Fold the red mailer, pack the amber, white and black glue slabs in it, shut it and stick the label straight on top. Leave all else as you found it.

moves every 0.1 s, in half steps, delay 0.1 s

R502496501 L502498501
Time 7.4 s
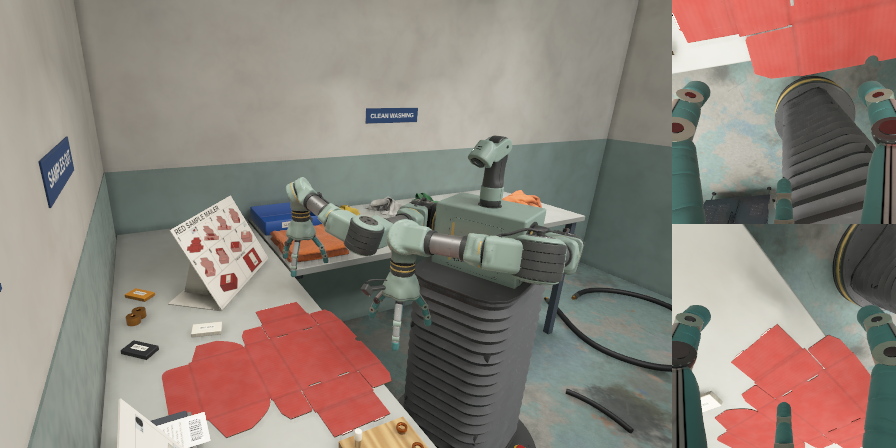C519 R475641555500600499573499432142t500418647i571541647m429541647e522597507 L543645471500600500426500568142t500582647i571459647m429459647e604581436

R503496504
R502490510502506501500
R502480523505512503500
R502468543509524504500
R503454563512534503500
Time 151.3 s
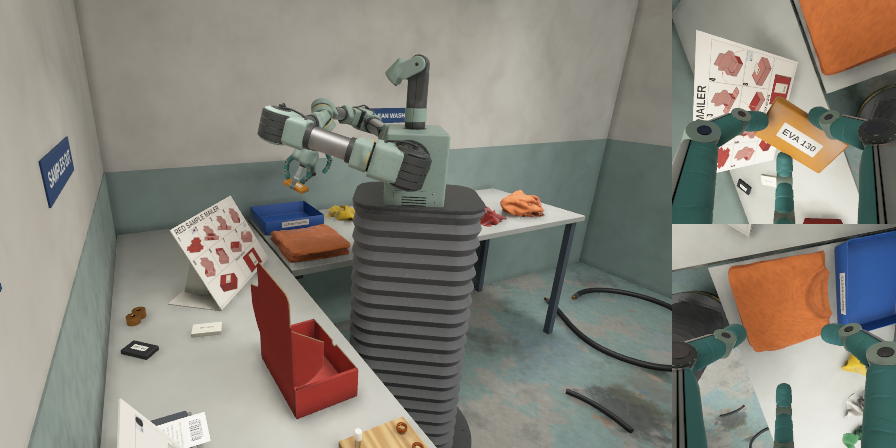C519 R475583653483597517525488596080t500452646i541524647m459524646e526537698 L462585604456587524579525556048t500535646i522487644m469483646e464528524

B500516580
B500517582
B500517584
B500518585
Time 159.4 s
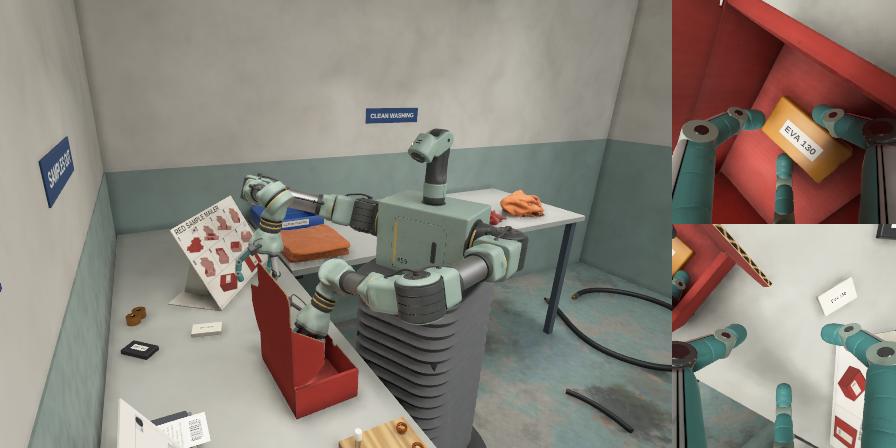C519 R449631506477597494432488572080t500452646i541524647m459524646e438585573 L477669468456586475497526597057t500540646i526485645m466481646e546600430

Li507496501m499499500
hold
hold
hold
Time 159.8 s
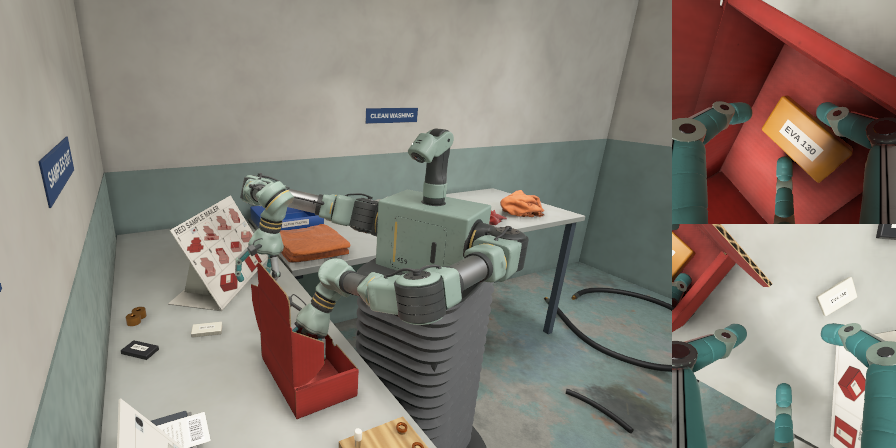C519 R449631506477597494432488572080t500452646i541524647m459524646e438585573 L477669468456586475497526597070t500543646i537478646m462479646e546600430

hold
hold
L503498499
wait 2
L503480499
L501458498
L504428500
L509406504
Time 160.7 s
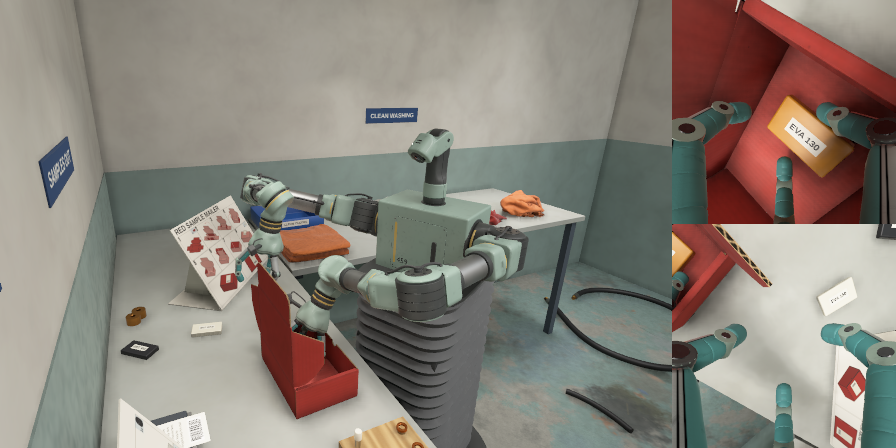C519 R449631506477597494432488572080t500452646i541524647m459524646e438585573 L477665468456586475497526597070t500543646i537478646m462479646e546599429

L520386509
L527384513
L525414512
L516454508
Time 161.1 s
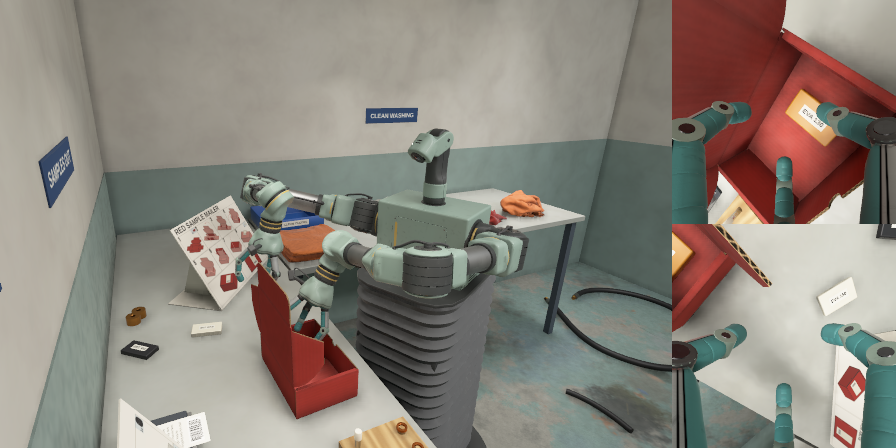C519 R449631506477597494432488572080t500452646i541524647m459524646e438585573 L480647469456586475497526597070t500543646i537478646m462479646e548586429

L507484503
hold
hold
hold
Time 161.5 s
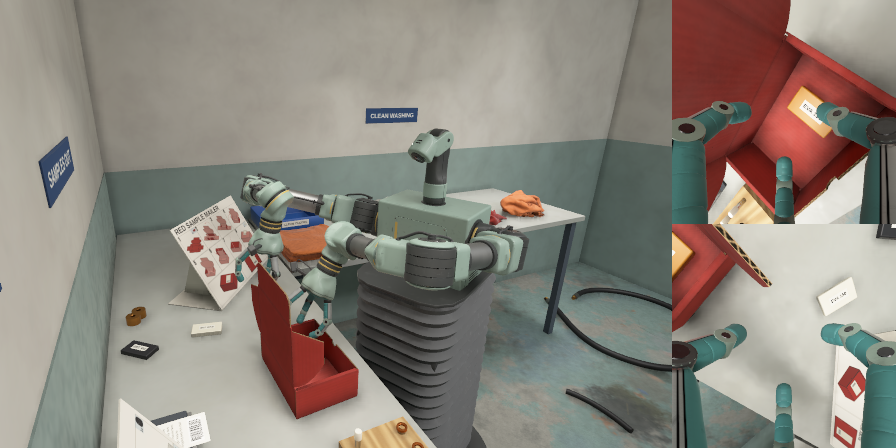C519 R449631506477597494432488572080t500452646i541524647m459524646e438585573 L481644470456586475497526597070t500543646i537478646m462479646e549582429

Rt500498501i502501501m498501501
Rt500490502i509505502m491505502
Rt500479503i519511502m481511502
Rt500474501i524514500m476514500
Rt500478499i522513498m478513498
Rt500487498
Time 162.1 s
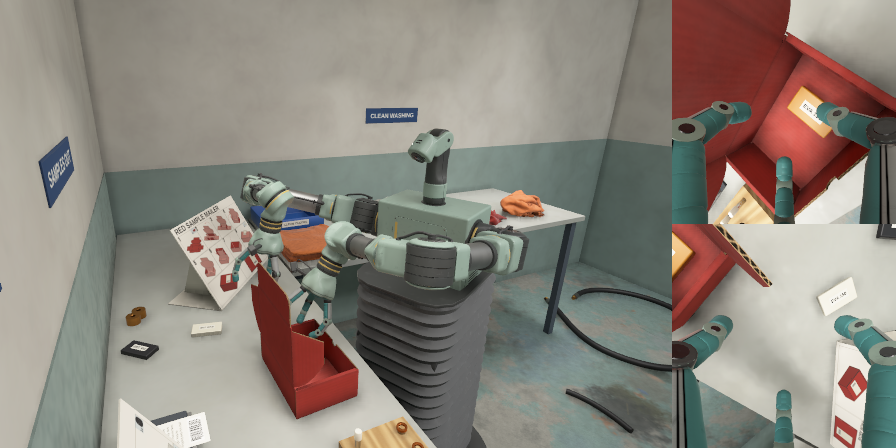C519 R449631506477597494432488572118t500433649i558533649m442533649e438585573 L481644470456586475497526597070t500543646i537478646m462479646e549582429

Rt500491497
Rt500495498
Rt500497499
R501498503t500503500i498499500m502499500
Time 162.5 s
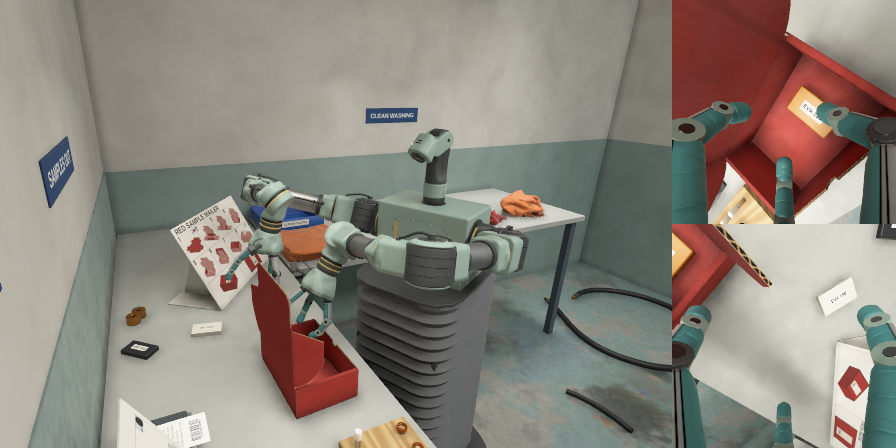C519 R449631506477597494432488572142t500418646i571541647m429541647e438585573 L481644470456586475497526597070t500543646i537478646m462479646e549582429

R493500519
R484504539t500506500i497498500m503498500
R478508551t500504502i496498502m505497502
R476512555t500511503i486492504m514492504
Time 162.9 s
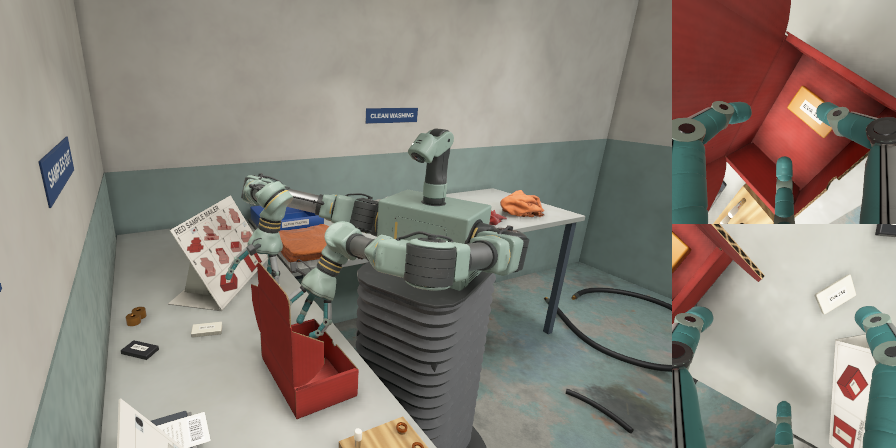C519 R448632508477597494432488572142t500421646i569540647m431540647e438586577 L481644470456586475497526597070t500543646i537478646m462479646e549582429

R477514553t500503500i497498500m503498500
R478514547i500500498
R476516542t500498498i503502497m497502497
R474518536t500501499i500500498m500500498
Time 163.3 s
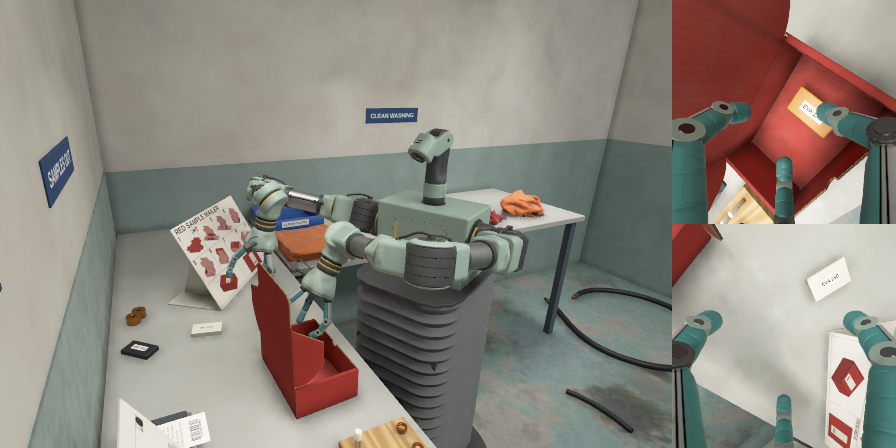C519 R443634517477597494432488572128t500427648i562536648m438536648e441589587 L481644470456586475497526597070t500543646i537478646m462479646e549582429

R466522530t500504499i497499499m502499499
R458524524t500505500i497498500m504498500
R450528516501502498500t500505500i496498500m504498500
R447528508i496497500m504498500
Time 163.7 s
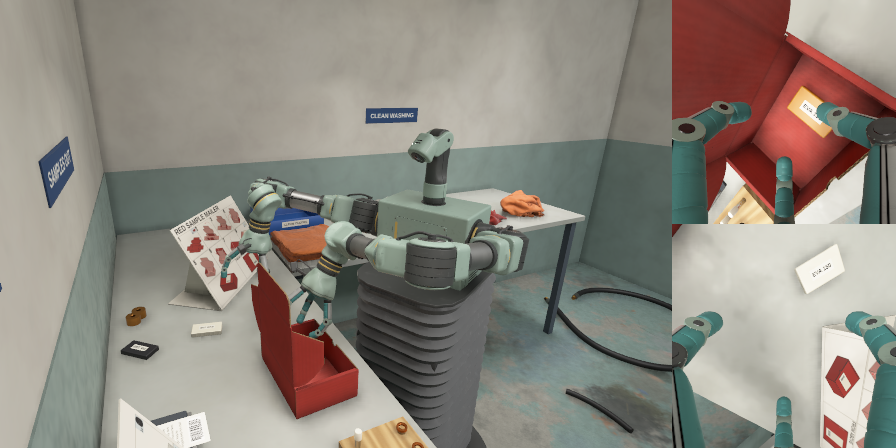C519 R437638522477597494432488572125t500430646i561535647m439535647e443593594 L481644470456586475497526597070t500543646i537478646m462479646e549582429

R448528502i496498500m504498500
R450528498t500502500i496498500m504497500
R451528496t500502500i496498500m504497500
R452528495t500506500i496497500m504497500
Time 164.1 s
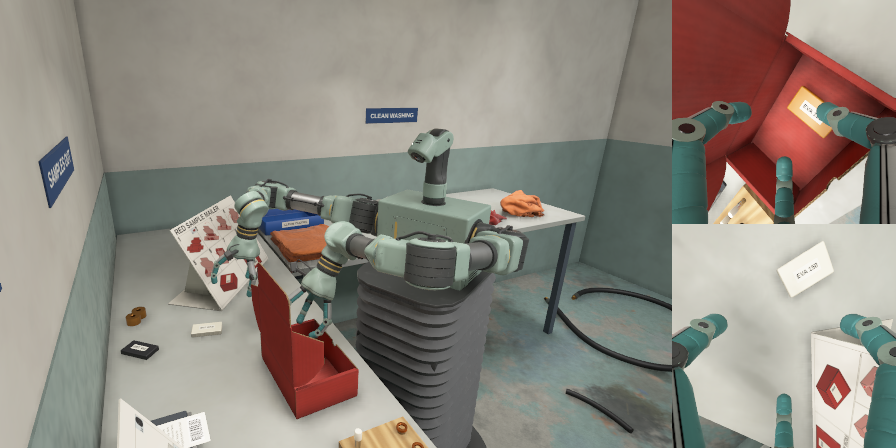C519 R428643523478597495432488573116t500434647i557533647m444533647e443595596 L481644470456586475497526597070t500543646i537478646m462479646e549582429

R452528490t500503500i496497500m505498500
R452526488t500507500i496497500m505498500
R452524484t500502500i496498500m505498500
R456522481t500506500i495498500m504497500
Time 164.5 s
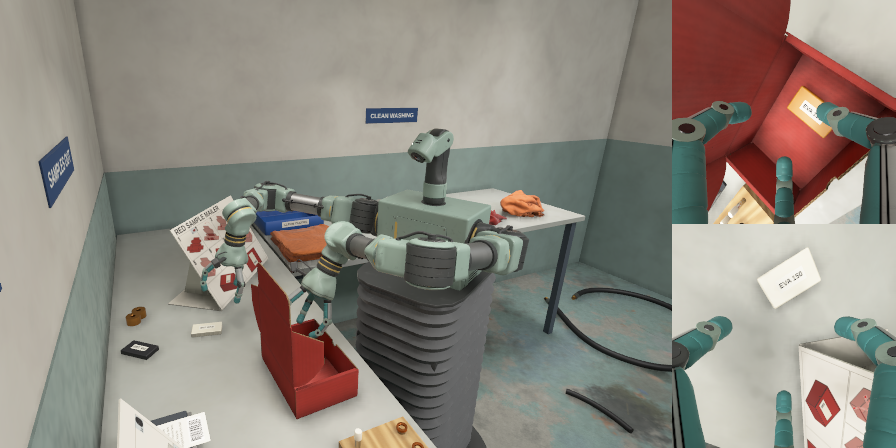C519 R419649522478597495432488573105t500438647i552530647m449530647e442596594 L481644470456586475497526597070t500543646i537478646m462479646e549582429

R460518472t500502500i495498500m504497500
R465516466t500506500i496498500m504497500
R471514458t500502500i496497500m504498500
R477514451t500506500i496497500m505498500
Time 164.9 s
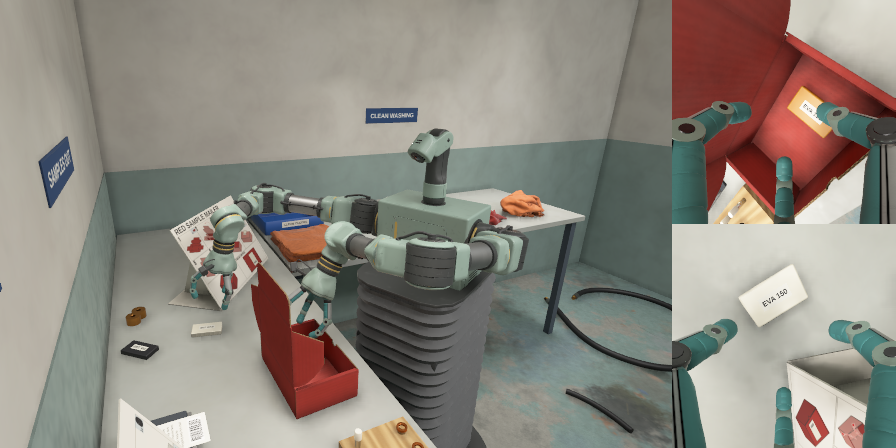C519 R412653518478597495432488573094t500443647i547528647m453527646e441597589 L481644470456586475497526597070t500543646i537478646m462479646e549582429

R480512444t500502500i496497500m504498500
R483508443t500503500i496498500
R489504457t500504500i498499500
Rt500505500i494497500m506496500
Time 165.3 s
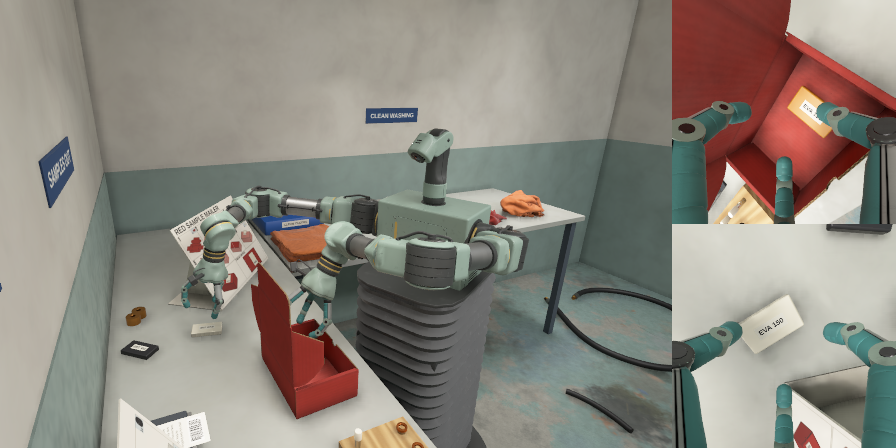C519 R408655509478597495432488573085t500448647i543525647m458525646e438597580 L481644470456586475497526597070t500543646i537478646m462479646e549582429

Rt500503500i499500500m500499500
Rt500505499i493496499m506496499
Rt500501500i502501500m498501500
Rt500499500
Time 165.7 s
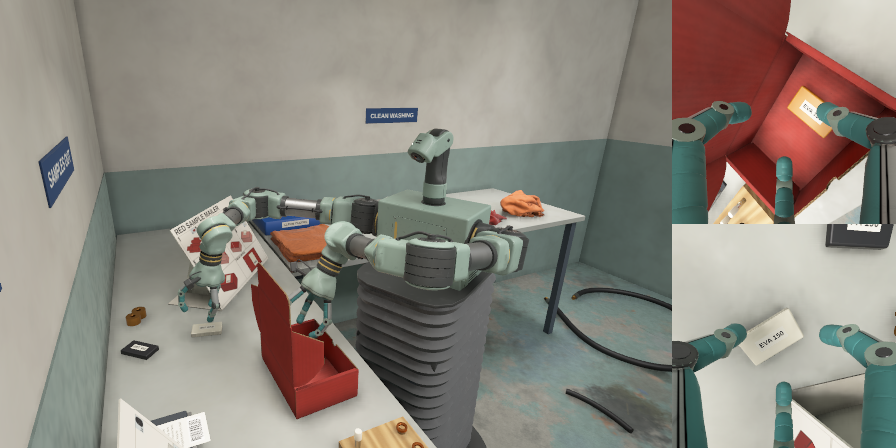C519 R407656506478597495432488573077t500452647i540523646m460522646e437597577 L481644470456586475497526597070t500543646i537478646m462479646e549582429

Rt500498500
Rt500499500
R503496499m499501500
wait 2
R494528499500502500500
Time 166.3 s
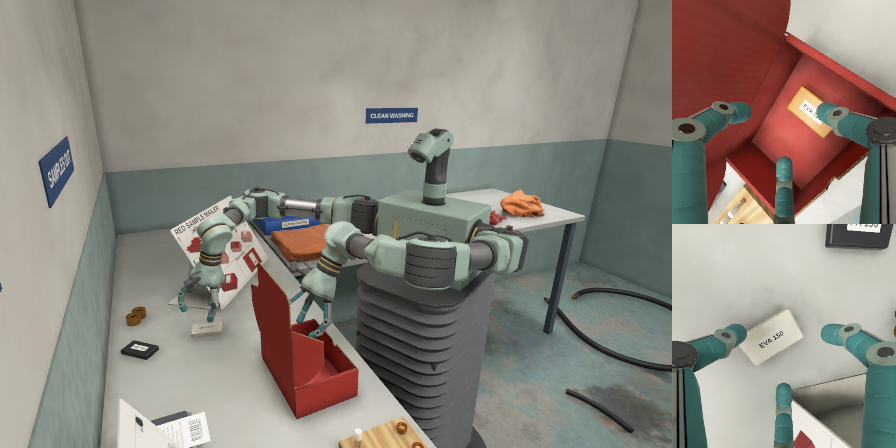C519 R407656506478597495432488573080t500452646i541524647m459524646e437597577 L481644470456586475497526597070t500543646i537478646m462479646e549582429

R487558500
R484570501e495526487
R488560501500502500500e497520488
R494544499
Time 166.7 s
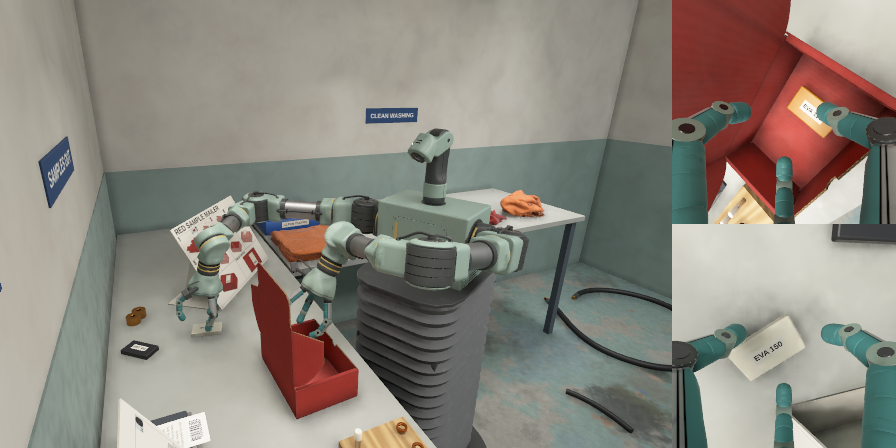C519 R404664506478597495433488573080t500452646i541524647m459524646e437600576 L481644470456586475497526597070t500543646i537478646m462479646e549582429

R498534499i499500500
R500520500t500505500i494497500m506497500
R502510501t500503500i497498500m503498500
R504502502t500506499i493496499m508496499
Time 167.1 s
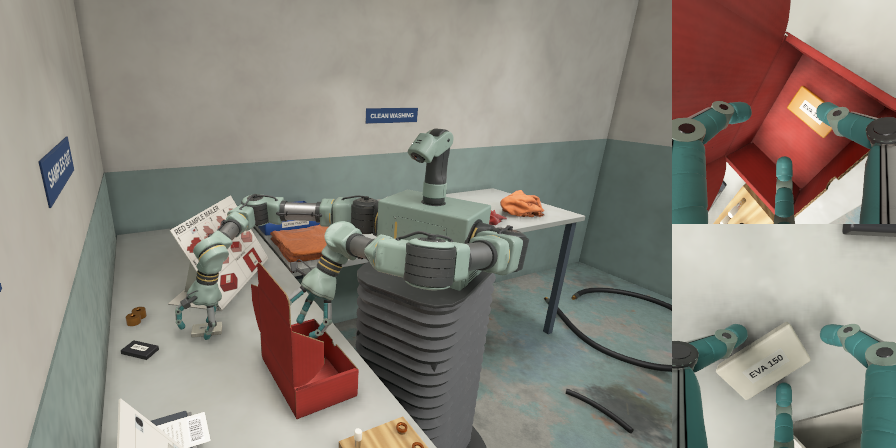C519 R403670506478597495434488574075t500454646i539523647m461523647e437602575 L481644470456586475497526597070t500543646i537478646m462479646e549582429

R505500503t500515498i483490496m517490496
Rt500524494i472484490m528484490
R506498501t500527492i469482487m531482487
Rt500496501i510506503m492502502
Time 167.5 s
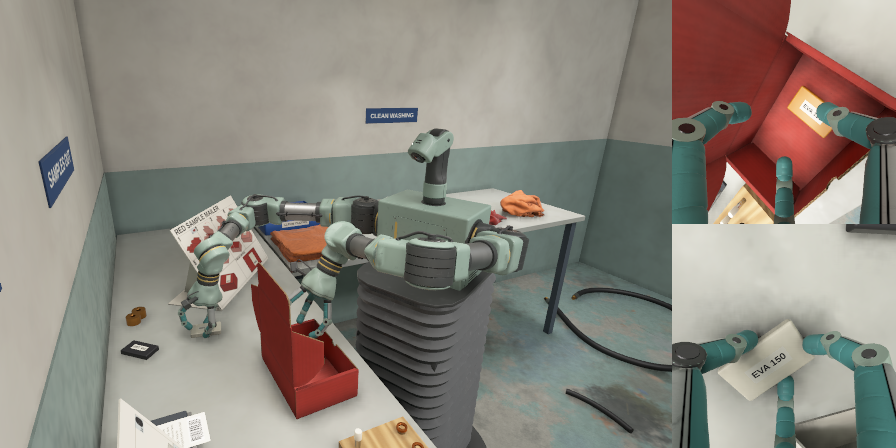C519 R404671506478597495434489574048t500464645i523514643m473518644e437602575 L481644470456586475497526597070t500543646i537478646m462479646e549582429

Rt500494502i515508504m489503503
Rt500493502i517509504m488503503
Rt500497502i507504502m493500502
Rt500499501i498499500m499499500
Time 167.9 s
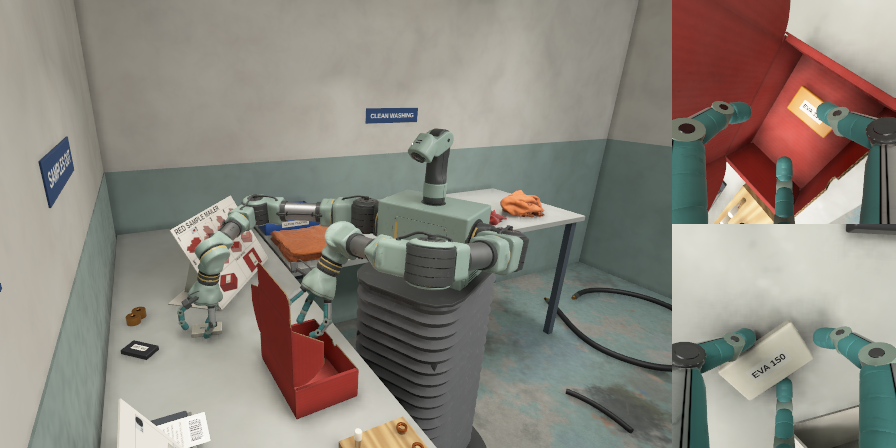C519 R404670506478597495434489574066t500460647i536521647m465520647e437602575 L481644470456586475497526597070t500543646i537478646m462479646e549582429

R504500502t500506499i489494498m508495498
Rt500512497i482490495m516491495
Rt500519495i477487492m523487492
Rt500517495
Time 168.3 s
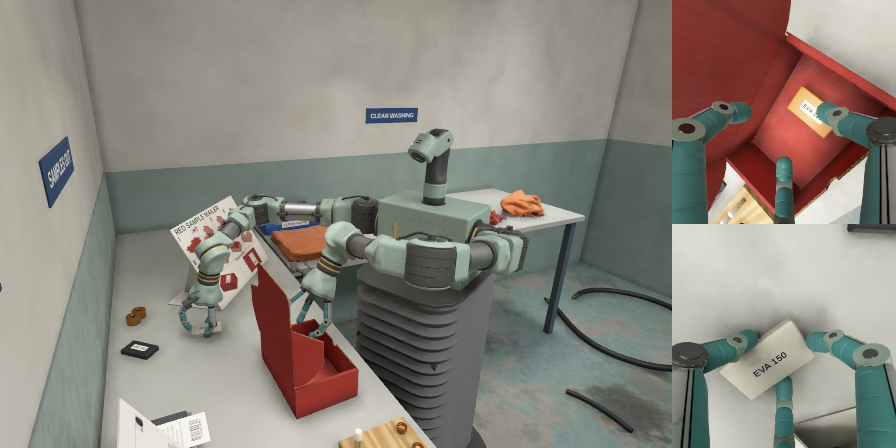C519 R404671506478597495434489574050t500464646i525515645m471518646e437602576 L481644470456586475497526597070t500543646i537478646m462479646e549582429

Rt500509498i495497499m509491497
R502498501500500500500t500514496i490493496m515488494
Ri489493496m515487494
Ri488493495
Rm515486494
R504490500
R508474502
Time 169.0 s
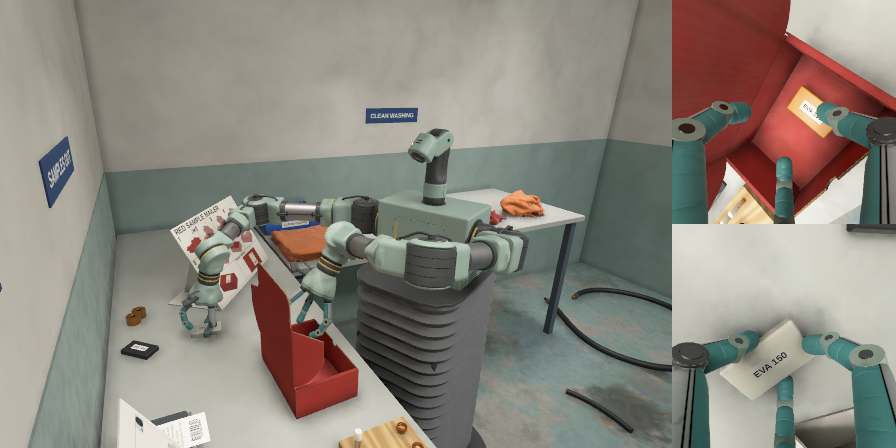C519 R404671506478597495434489574049t500465646i524514645m471518646e437602576 L481644470456586475497526597070t500543646i537478646m462479646e549582429

R513450502
R517426501i490493496m514486494
R516428503
R512450503
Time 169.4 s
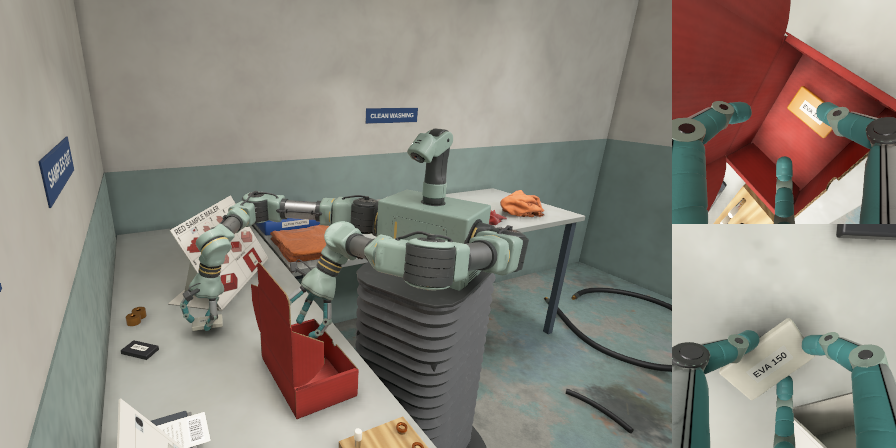C519 R406663506478597495434489574049t500465646i523514645m471518646e437600577 L481644470456586475497526597070t500543646i537478646m462479646e549582429

hold
hold
hold
R503496499t500513496i491493496m513485494
